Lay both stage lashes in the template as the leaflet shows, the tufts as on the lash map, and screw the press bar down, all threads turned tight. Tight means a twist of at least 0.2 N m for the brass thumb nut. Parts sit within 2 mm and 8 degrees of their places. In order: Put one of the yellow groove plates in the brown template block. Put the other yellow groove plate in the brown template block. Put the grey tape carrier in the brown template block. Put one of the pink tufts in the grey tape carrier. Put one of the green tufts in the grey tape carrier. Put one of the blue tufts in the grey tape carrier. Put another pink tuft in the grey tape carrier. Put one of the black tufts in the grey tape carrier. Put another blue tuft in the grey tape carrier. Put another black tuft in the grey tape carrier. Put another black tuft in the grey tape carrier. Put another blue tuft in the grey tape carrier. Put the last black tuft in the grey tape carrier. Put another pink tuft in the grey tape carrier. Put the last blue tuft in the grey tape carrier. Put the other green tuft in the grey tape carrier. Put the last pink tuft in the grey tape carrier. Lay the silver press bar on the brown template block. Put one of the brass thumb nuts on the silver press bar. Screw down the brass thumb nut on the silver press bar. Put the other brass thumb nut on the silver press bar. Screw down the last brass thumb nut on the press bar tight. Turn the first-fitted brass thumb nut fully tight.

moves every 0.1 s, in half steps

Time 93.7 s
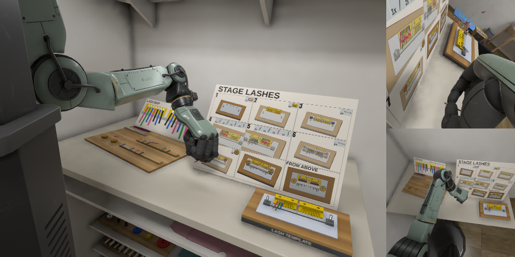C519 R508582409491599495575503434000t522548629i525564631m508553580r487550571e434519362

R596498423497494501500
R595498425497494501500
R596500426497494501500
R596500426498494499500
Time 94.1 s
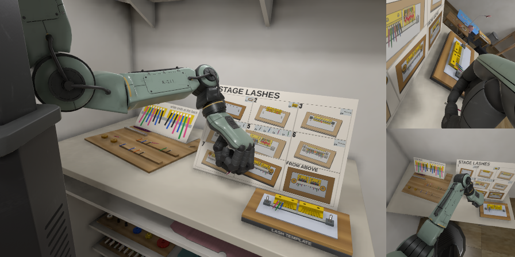C519 R529582393488599493578505438000t522548629i525564631m508553580r487550571e440518361

R594500427498494499500
R587498432497496501500
R577498441
R564502450496498498500
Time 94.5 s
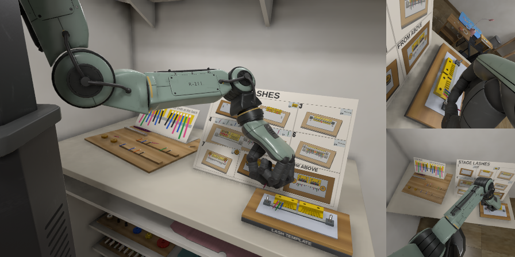C519 R548582378487599492580506440000t522548629i525564631m508553580r487550571e450516362

R550506458
R533510474499498497500
R518514487
R507512495
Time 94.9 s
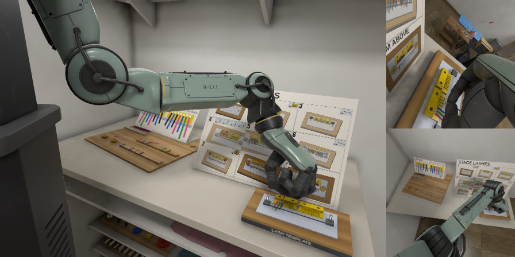C519 R556584372487599491581505441000t522548629i525564631m508553580r487550571e456515362

hold
hold
hold
R499508497504500497500
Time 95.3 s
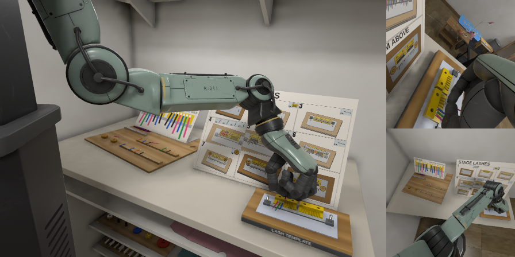C519 R556585371488599491581505441000t522548629i525564631m508553580r487550571e456514362

R499514497509500496500
R500516500509500496500
R500514500
R500512500503500499500
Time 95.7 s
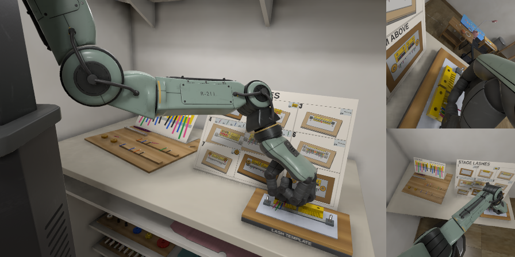C519 R556589371490599496581506442000t522548629i525564631m508553580r487550571e454515361

R502510501
R500506500
hold
hold
hold
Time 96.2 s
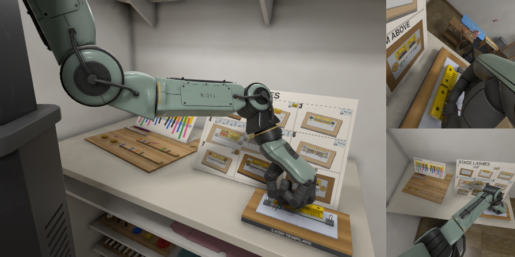C519 R556590371490599497581506442000t522548629i525564631m508553580r487550571e454515361

Rt500502499i500499499
Rt500501500i500499500
Rt500499500i500501500
hold
Rt500495500i499505500m500500503r500499504
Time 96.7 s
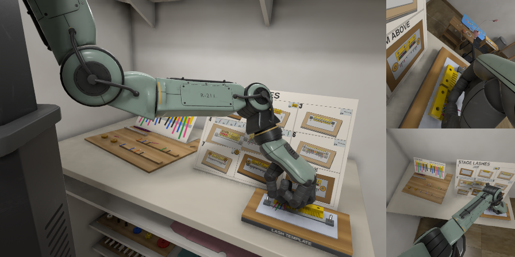C519 R556590371490599497581506442000t522547629i525565631m508553580r487550571e454515361

Rt500496500m500501504r500499506
Rm500502504r500499506
Rm500500503r500499504
Rm500500503
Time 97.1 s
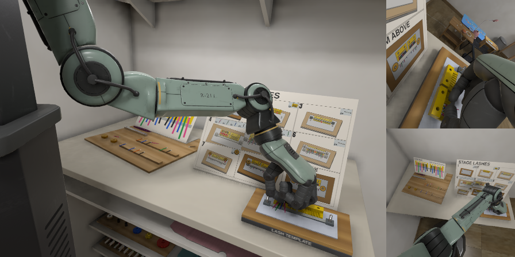C519 R556590371490599497581506442000t522543629i524570631m508554585r487548578e454515361

hold
Rm500500502r500500501
Rm500500502
R499490502
R496472503500498500500m500499502
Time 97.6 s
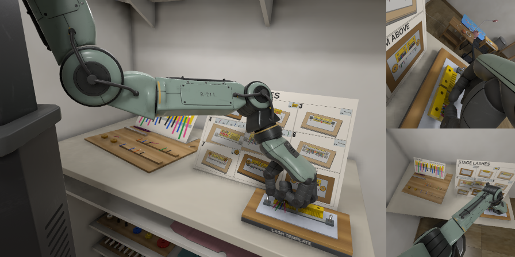C519 R556588372490599497581506442000t522543629i524570631m508554588r487548580e454515361

R480466517500492500500
R455472540498484499500
R430484563498474499500
R413494577501464498500
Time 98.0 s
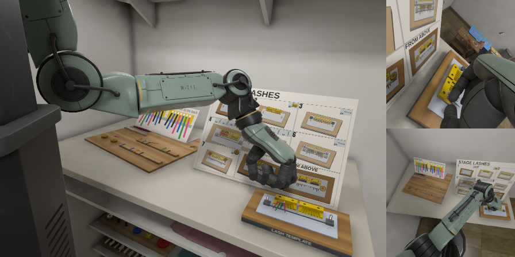C519 R545582382492600495589505455000t522543629i524570631m508553589r487548580e444518359

R406500582501456498500
R405502584501450498500
R408502583501446498500
R410502580503446499500
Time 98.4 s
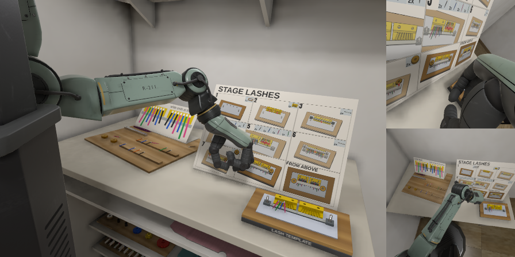C519 R525582400497600492600502492000t522543629i524570631m508553589r487548580e428520353

R413502577503446499500
R414502575503446499500
R418502573504444500500
R418502573504444500500
